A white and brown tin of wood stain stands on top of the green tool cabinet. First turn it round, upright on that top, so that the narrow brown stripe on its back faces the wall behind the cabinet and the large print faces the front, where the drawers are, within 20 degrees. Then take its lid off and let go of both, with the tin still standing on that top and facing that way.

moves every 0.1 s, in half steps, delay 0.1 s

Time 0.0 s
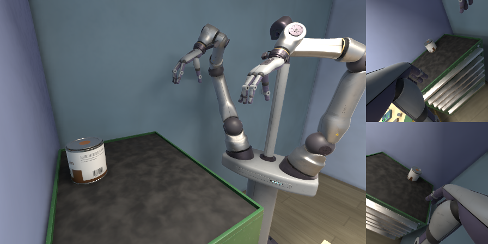C517 R506512459500600500410500456106t516488636i528615637m506616638r482616634 L567526408500600500590499543105t517512636i528385637m506384638r482384634

hold
Lt500502500i500497499m500499500
Lt500509497i501489495m500493497r500497499
Lt499517491i502479487m500488492r499492495
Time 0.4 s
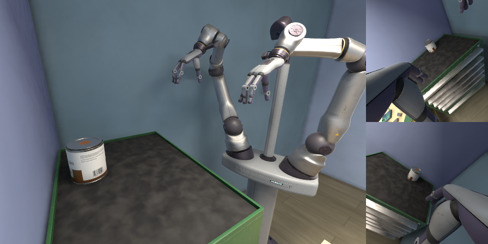C517 R506512459500600500410500456106t516488636i528615637m506616638r482616634 L567526408500600500590500543105t516513635i528384637m505384638r482384634

Lt502523485i503477482m500479486r498482488
Lt501520484i502482482m500480484r497477482
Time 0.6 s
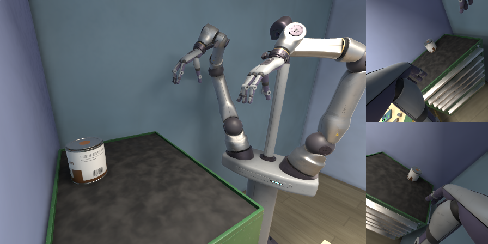C517 R506512459500600500410500456106t516488636i528615637m505616638r482616634 L567526408500600500590499543105t516521632i530373632m505378634r482380632

Lt502512489m500488489
Lt499505494m500493492r499493493
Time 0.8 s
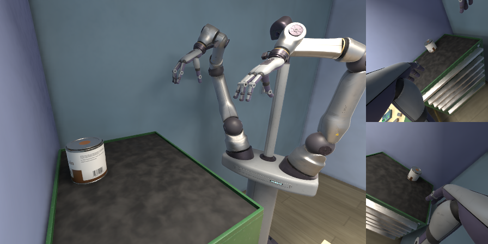C517 R506512459500600500410500456106t516488636i528615637m505616638r482616634 L567525408500600500590500543105t518536621i531359619m506363624r480366622

Lt498501498m500495495r499495494
Lt499500499
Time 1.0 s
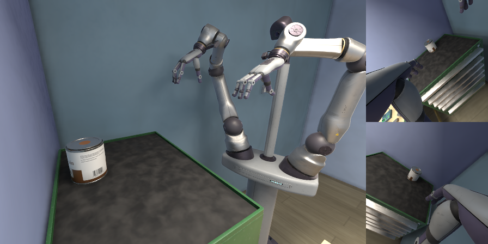C517 R506512459500600500410500456106t516488636i528615637m506616638r482616634 L567525408500600500590500543105t518541616i532355614m506358618r480358615

Rt500498500i500503499m500501500 Lm500498498
Rt500491496i501512494m500507496r500503498
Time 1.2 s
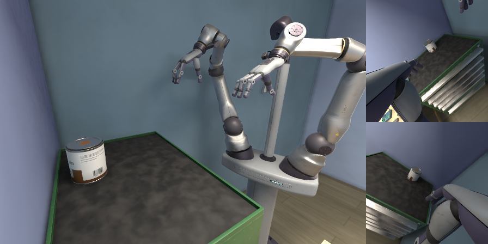C517 R506512459500600500410500456106t516488636i528615637m506616638r482616634 L567526408500600500590499543105t516541616i532355614m506355616r479356611

Rt499482491i502520488m500516490r499508495
Rt502477485i503522483m500523484r498517489
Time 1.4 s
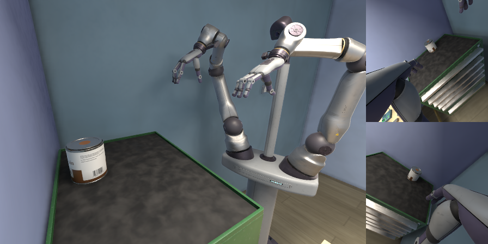C517 R506512459500600500410500456106t516484634i529619636m505618637r482617633 L567526408500600500590499543105t517541616i532355614m505354615r479355611

Rt501482486i502515486m500520483r497524482
Rt503489489i501508491m500511489r498517486
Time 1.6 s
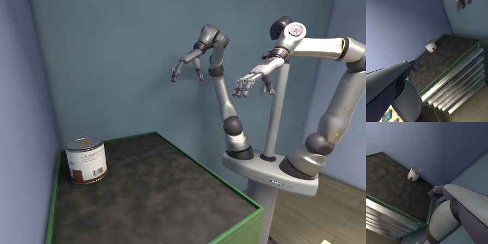C517 R506512459500600500410500456106t516470627i531634626m505632628r481625628 L567526408500600500590499543105t517541616i532355614m505354615r479355610

Rt500495494i501505494m500507493
Rt498498497r499505494
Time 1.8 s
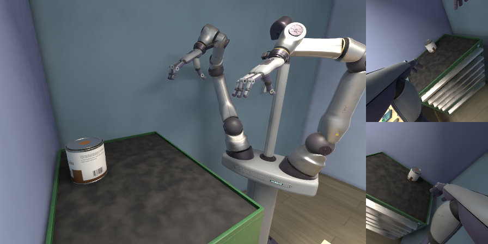C517 R506512459500600500410500456106t518461618i531641618m505642618r480640616 L567526408500600500590499543105t517541616i532355614m506354615r479355610

Rt498500499i500499500m500500501r500502498 Li500501501m500501501r500500501
R503502490498498499500t499504503i499492508m500492507r501493507 L503496490501498503500t499495504i499506506m500506506r501506506
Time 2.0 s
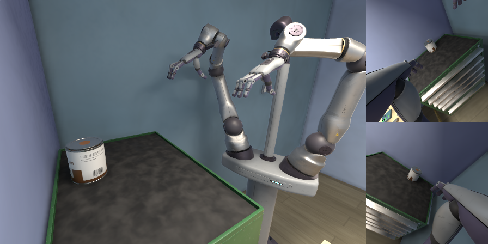C517 R506512459500600500410500456106t517459616i532644615m505645616r479643613 L567526408500600500590499543105t517541616i532355614m505354615r479355610

R507504474495492497500t500508508i499488511m500487511r501489511 L507490472502498505500t500491509i499512511m500512511r501511511
R516508447490486493500t500511510i499489510m500488510r501489510 L514480446503496513500t500489510i499512511m500512511r501512511
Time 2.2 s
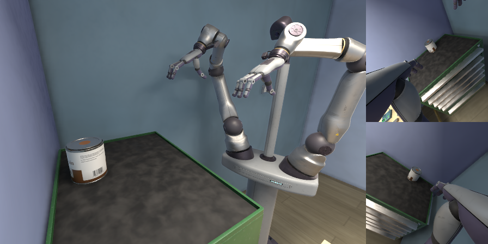C517 R507512458501600500410500455106t516460616i531641618m505643618r480642614 L567525408500600500590500543105t517540616i532357616m506356617r479356613

R525510425485480490500t500509507i499494504m500495504r501494504 L522470422502492517500t500489509i499512510m500512510r501512510
R531510408481476488500t500503502i500497502m500497502r500497502 L531466408502488521500t500490506i499511508m500511508r501511509
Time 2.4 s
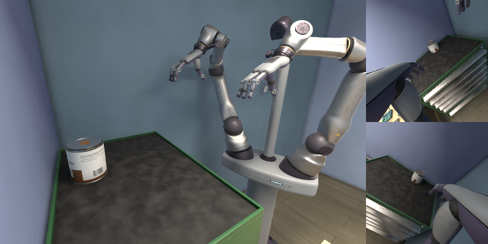C517 R508513453503600497413501451106t516467623i530633626m505634626r480634622 L568523402496600501590503544105t517533624i531366624m505365625r480365621

R534510403478476486500t500502501 L534464412501488521500t500492504i499506504m500505504r501505504
R538508400476476485500 L530472432499492515500t500495503i500504503m500504503r500504503
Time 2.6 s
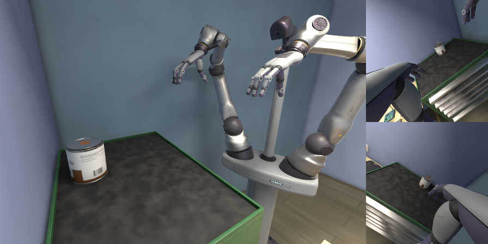C517 R512514443508599491418501443106t516471626i530630627m506632627r481631624 L571519392488599502587509548105t517526628i530373630m505372630r481372627

R538506400474478485500 L520482456499494511500t500500501i500502501m500501500
R540502401472480484500t500504502i500496502m500498501 L511492479t500499500i500508503m500505501r500502501
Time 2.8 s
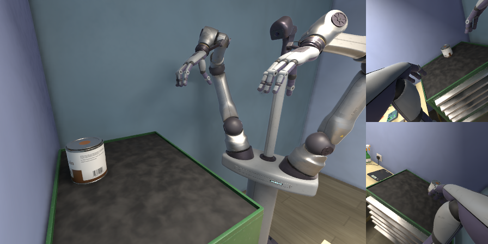C517 R516515432515597483423501436106t517472626i530630627m505631628r481631624 L574516384482598502585515551105t517521631i529376632m506374632r481374628

R539498403471482483500t500499499i500500501m500501500 Lt500504497i500501501m500501501
R536496404467484481500t500504502i500497502m500498501 Lt500499500i500499500
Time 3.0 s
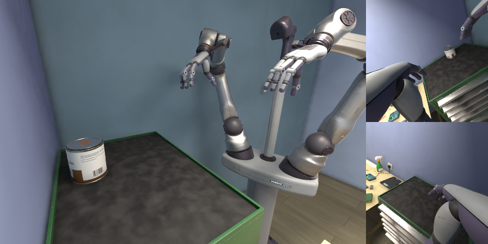C517 R521515421522594476428499430106t516473627i530629628m505630628r481631624 L576515382479598502584517552105t517521631i529379633m506376633r482376629

R536492404465486480500t500499499i500502499m500501500 L500500500t500492502i500502500m500501500
R530486407465490480500 L500500500499500502500t500499501i500499499m500499500
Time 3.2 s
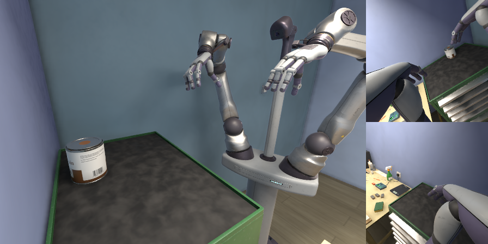C517 R525515410530589467433496426106t517474627i530628629m506630628r481631624 L576515382479598502584517552105t517523630i529378634m505377633r482376629

R526482410465494480500 Lt500499500i500501500m500501500
R519482415465498480500 L500500500500500500500t500495501i500503501m500503500
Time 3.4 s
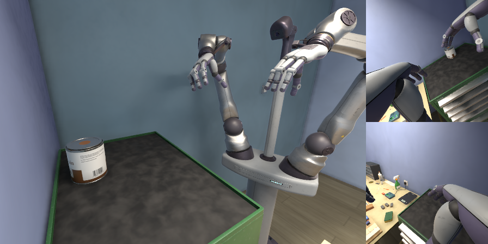C517 R529513399538582458435491424106t517474627i530629628m505630629r481631624 L576515381479598501584517552105t517517632i529380633m505377633r482376629

R511480418465500480500 Lt500501500i500498500m500499500
R502478422465504480500 Lm500498500
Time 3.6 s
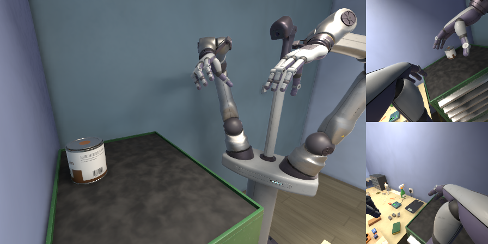C517 R532511390545573449435487425106t517473627i530630628m506631628r481631624 L576515381479598501584518552105t517517632i529380634m506378633r482376629

R495478426466508478500
R485480434468510479500 Li500499499
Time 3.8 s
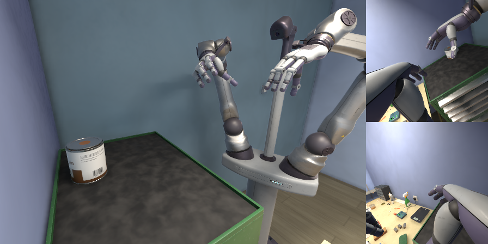C517 R532508381549563440433483427106t516473627i530630628m506631628r481631624 L576515381479598501584517552105t517519632i529378633m505377633r482376629

R476482438467514481500
R468484443469518482500
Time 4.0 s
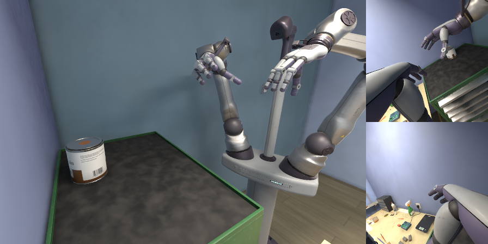C517 R531505373551551431429480432106t516473627i530630628m506631628r481631624 L576515381479598501584517552105t517520632i529377633m505376633r482376629

R461488449471520483500
R453492456472522484500
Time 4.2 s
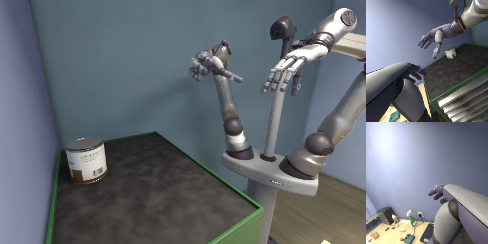C517 R528503366550539423424477439106t516473627i530630628m505631628r481631624 L576515381479598501584517552105t517520632i529377632m505376633r482376629

R446498461475524483500
R440504467477528484500
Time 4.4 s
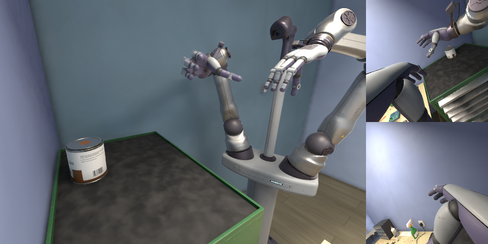C517 R522501361545528415418476448106t516473627i530630628m506631628r481631624 L576515381479598501584517552105t517520632i529377632m506376633r482376629

R435510473479530485500
R433516481482532486500
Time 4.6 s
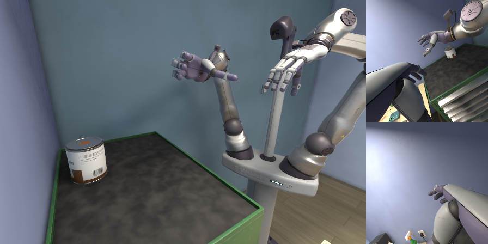C517 R516501357538518409412478459106t516473627i530630628m506631628r481631624 L576515381479598501584517552105t517520632i529377632m505376633r482376629

R430522487484532487500
R429526493485534486500
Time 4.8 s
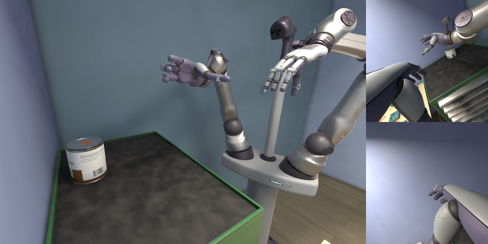C517 R508503354528510404406480471106t516473627i530630628m506631628r481631624 L576515381479598501584517552105t517520632i529377632m506376633r482376629

R429530497487536486500
R428536504490536488500
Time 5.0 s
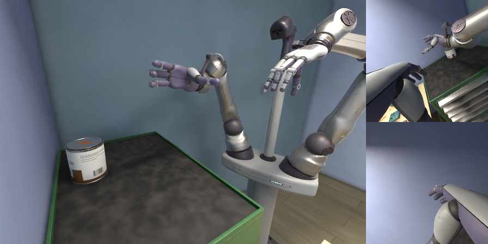C517 R500505353516503401403484484106t516473627i530630628m505631628r481631624 L576515381479598501584517552105t517520632i529377632m506376633r482376629

R430542509492536489500
R432546514494538490500
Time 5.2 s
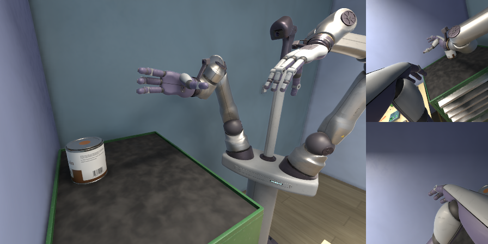C517 R491509354502499400401488498106t516473627i530630628m506631628r481631624 L576515381479598501584517552105t517520632i529377632m506376633r482376629

R435550518497538489500
R438554524498538490500
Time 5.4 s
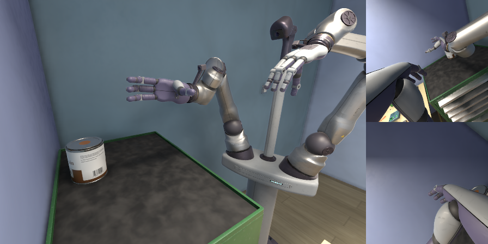C517 R483514355488496401401492512106t516473627i530630628m506631628r481631624 L576515381479598501584517552105t517520632i529377632m506376633r482376629

R441556528499538488500
R443560532501538489500
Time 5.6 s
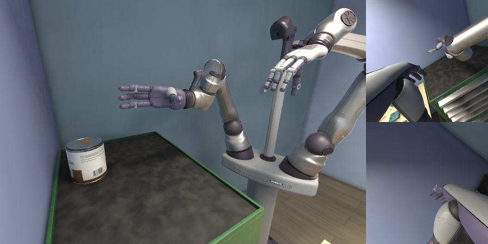C517 R475519358474497403403496526106t516473627i530630628m506631628r481631624 L576515381479598501584517552105t517520632i529377632m505376633r482376629

R448560536503538490500
R453564539505538491500
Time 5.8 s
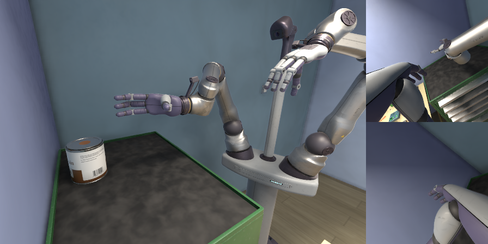C517 R469526362461498408408500539106t516473627i530630628m505631628r481631624 L576515381479598501584517552105t517520632i529377632m506376633r482376629

R458564539507536490500
R460566542507536490500
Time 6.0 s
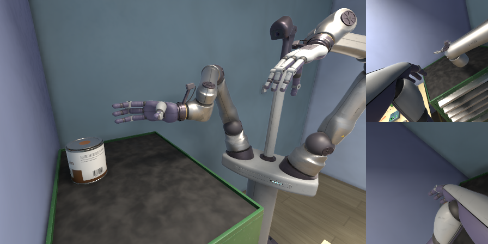C517 R463533366448501415415502552106t516473627i530630628m506631628r481631624 L576515381479598501584517552105t517520632i529377632m506376633r482376629

R463568546507538490500
R466570545510538489500
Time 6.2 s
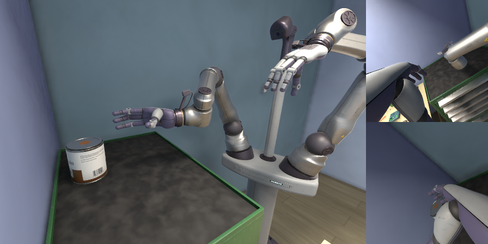C517 R458540372437506422422503563106t516473627i530630628m505631628r481631624 L576515381479598501584517552105t517520632i529377632m505376633r482376629

R467572546512536490500
R466570541512534490500
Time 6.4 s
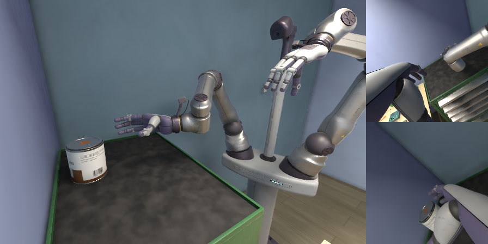C517 R454548377427511432432504574106t516473627i530630628m506631628r481631624 L576515381479598501584517552105t517520632i529377632m506376633r482376629

R462570534512532490500
R464560526511524492500
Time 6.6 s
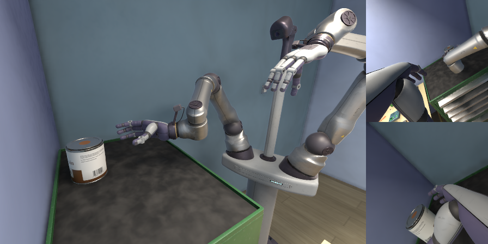C517 R450556382420516443442502582106t516473627i530630628m506631628r481631624 L576515381479598501584517552105t517520632i529377632m505376633r482376629

R470544514507516495500
R479524505
